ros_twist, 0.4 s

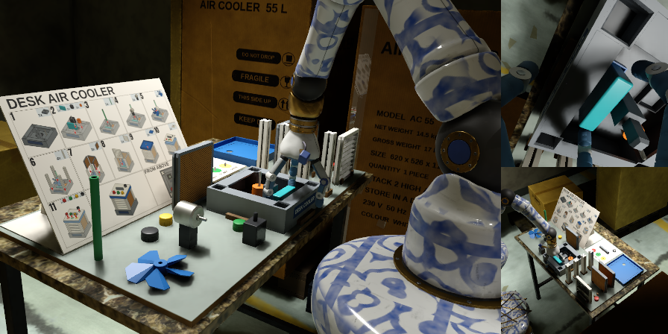R 424 -278 65, 3 1 -100, 100 0 3, 108, tips 0 -61 147, 54 31 147, -54 31 146. Base. Camera 45 583 437, 47 -82 -32, -85 -52 6

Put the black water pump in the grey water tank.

twist: {linear: {x: 0.000, y: 0.000, z: 0.029}, angular: {x: 0.00, y: 0.00, z: 0.00}}
gripper: {position: 0.109}
thumb: {thumb_x: 0.000, thumb_y: 0.000, thumb_z: 0.000}
index: {index_x: -0.004, index_y: 0.000, index_z: 0.000}
middle: {middle_x: 0.000, middle_y: 0.000, middle_z: 0.000}
cmd_vel: {linear: {x: 0.000, y: 0.000}, angular: {z: 0.000}}
